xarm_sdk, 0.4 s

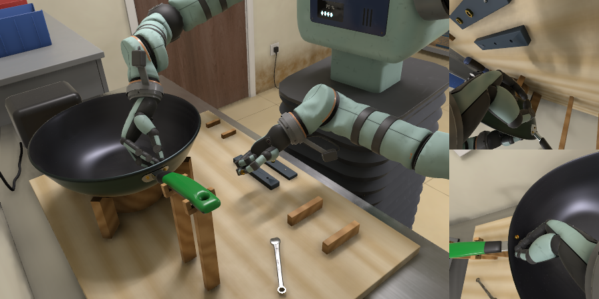R 573 -20 1017, 1 89 -46, 76 -31 -57, 0, tips 12 35 104, 18 42 105, 3 44 105. L 438 36 944, 99 12 -9, -4 81 58, 0, tips 15 -29 90, 16 -45 92, 5 -37 57. Base. Camera 831 484 1397, -52 -65 -56, -75 66 -7
right.set_servo_cartesian([573.5, -20.2, 1017.3, -129.0, -42.5, 28.3])
right.set_gripper_position(0)
right.move_thumb(12.4, 35.4, 104.1)
right.move_index(17.7, 42.2, 105.4)
right.move_middle(3.2, 43.8, 105.4)
left.set_servo_cartesian([437.8, 36.0, 943.8, 99.2, 53.8, 104.3])
left.set_gripper_position(0)
left.move_thumb(14.7, -28.6, 90.3)
left.move_index(15.7, -45.2, 91.6)
left.move_middle(5.0, -37.0, 57.4)
base.move(0.0, 0.0, 0.0)

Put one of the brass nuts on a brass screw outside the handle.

right.set_servo_cartesian([573.5, -19.1, 1016.8, -129.0, -42.5, 28.3])
right.move_thumb(12.8, 40.1, 102.4)
right.move_index(17.7, 38.2, 103.7)
right.move_middle(3.4, 42.1, 104.0)
left.set_servo_cartesian([460.7, 37.5, 952.2, 75.9, 49.4, 77.5])
left.set_gripper_position(1)
left.move_thumb(15.0, -31.4, 88.6)
left.move_index(15.8, -43.2, 90.4)
left.move_middle(4.9, -37.0, 57.8)
